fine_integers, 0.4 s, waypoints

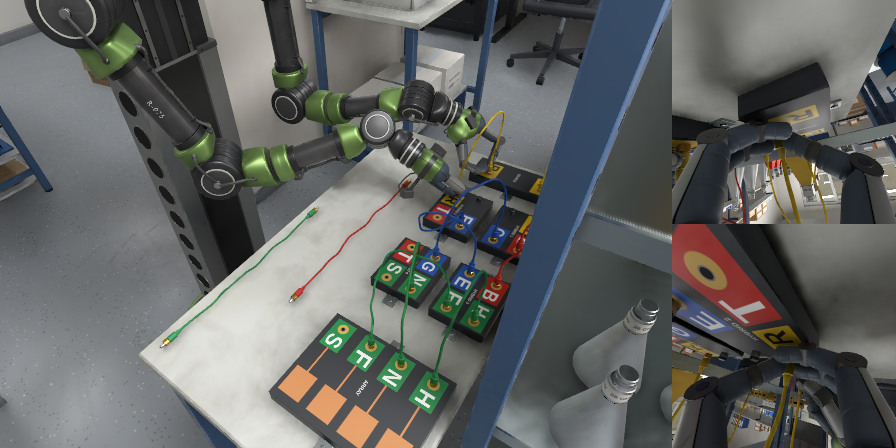R 587 190 35, 44 49 -75, -87 42 -24, 0, tips 0 -7 126, 12 0 127, -12 17 132. L 612 304 37, 72 -15 -68, 42 87 25, 0, tips 0 8 127, 12 -1 126, -12 -16 132. Base. Camera 878 -567 689, -48 55 -69, 79 61 -7
58713,18999,3493,-13831,19996,2080,0,0,-709,12554,1151,-39,12740,-1151,1718,13186,61203,30428,3672,6393,22285,712,0,0,770,12665,1152,-139,12632,-1151,-1643,13171,0,0,0

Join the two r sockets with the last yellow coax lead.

58719,19064,3520,-13830,19995,2093,2021,0,-1861,12911,1152,1751,13054,-1151,1935,13022,61203,30415,3681,6399,22277,721,2145,0,1770,12864,1152,-2323,13134,-1151,-1854,13052,10,8,2
